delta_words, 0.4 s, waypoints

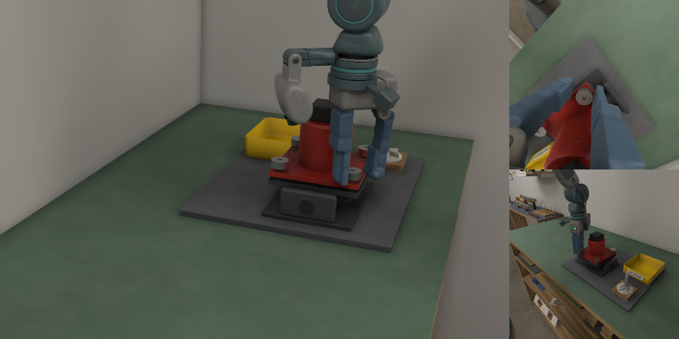R 146 401 1036, 0 100 0, -96 0 -28, 34. Camera 488, 1 36 93, 100 -4 0

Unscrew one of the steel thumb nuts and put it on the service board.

R left 1 away 6 cw 26 close 34
